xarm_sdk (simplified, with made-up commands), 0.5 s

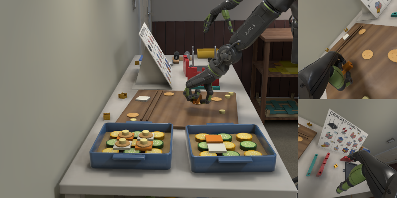R 421 71 1117, 0 0 -100, 100 0 0, 96, tips 15 -12 123, 21 106 124, 4 106 125, -13 107 122, -28 104 102. L 349 510 920, 4 -1 -100, -100 -6 -3, 7, tips 17 -31 107, 18 -63 108, 6 -44 69, -10 -41 62, -22 -40 56. Base. Camera -110 1729 1367, 45 -84 -31, -88 -47 -2
right.set_servo_cartesian([420.6, 70.6, 1116.8, -179.9, 0.1, 90.0])
right.set_gripper_position(850)
right.move_thumb(15.0, -12.0, 123.1)
right.move_index(21.1, 105.6, 124.2)
right.move_middle(4.0, 106.3, 125.3)
right.move_ring(-12.5, 106.7, 121.6)
right.move_little(-28.1, 104.4, 102.2)
left.set_servo_cartesian([348.9, 509.6, 920.1, -178.0, -0.7, -86.7])
left.set_gripper_position(64)
left.move_thumb(17.4, -31.2, 106.7)
left.move_index(18.0, -63.3, 108.0)
left.move_middle(6.4, -43.6, 69.1)
left.move_ring(-10.1, -41.2, 61.9)
left.move_little(-21.6, -39.9, 56.0)
base.move(0.0, 0.0, 0.0)

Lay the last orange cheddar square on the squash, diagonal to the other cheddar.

right.set_servo_cartesian([420.5, 70.7, 1116.9, -180.0, 0.0, 90.0])
right.move_thumb(14.9, -12.0, 123.1)
left.set_servo_cartesian([342.0, 519.0, 937.2, -177.9, -0.3, -86.2])
left.set_gripper_position(55)
left.move_thumb(17.1, -31.8, 106.4)
left.move_index(18.1, -62.3, 107.5)
left.move_middle(6.4, -43.6, 72.1)
left.move_ring(-10.0, -40.7, 64.2)
left.move_little(-21.3, -39.4, 57.7)
